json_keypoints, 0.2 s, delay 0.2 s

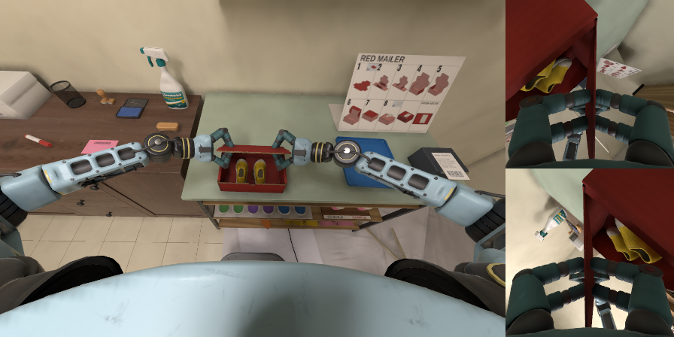R 469 -30 133, 34 87 -36, -74 0 -68, 2, tips 19 -11 109, 19 7 109, -19 10 104, -19 -11 105. L 470 87 134, 31 -89 -34, 74 -1 68, 0, tips 19 10 108, 19 -5 108, -19 -8 104, -19 10 105. Base. Head 0 59. Camera 125 38 576, 52 -2 -86, 1 -100 3
{"right": {"points": [429.1, -134.5, 176.5, 477.5, -30.2, 140.5, 461.0, -30.1, 125.4], "thumb": [18.6, -11.4, 109.2], "index": [18.6, 7.2, 108.9], "middle": [-18.6, 9.7, 104.2], "ring": [-18.6, -11.3, 105.2]}, "left": {"points": [433.6, 193.6, 175.1, 477.6, 87.0, 140.7, 462.9, 87.1, 127.1], "thumb": [18.6, 10.5, 108.1], "index": [18.6, -4.8, 108.2], "middle": [-18.6, -7.7, 103.6], "ring": [-18.6, 10.3, 104.9]}, "base": [0.0, 0.0, 0.000], "head": [0.008, 1.022]}

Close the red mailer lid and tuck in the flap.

{"right": {"points": [428.1, -134.8, 174.3, 493.3, -30.4, 154.2, 443.6, -29.8, 108.8], "thumb": [18.6, -36.8, 116.8], "index": [18.6, 37.9, 116.6], "middle": [-18.6, 43.2, 120.1], "ring": [-18.6, -39.4, 120.1]}, "left": {"points": [433.1, 194.1, 173.7, 477.2, 87.4, 139.5, 462.7, 87.7, 125.8], "thumb": [18.6, 2.5, 102.1], "index": [18.6, 9.1, 97.2], "middle": [-18.6, -1.6, 98.5], "ring": [-18.6, 2.5, 98.9]}}
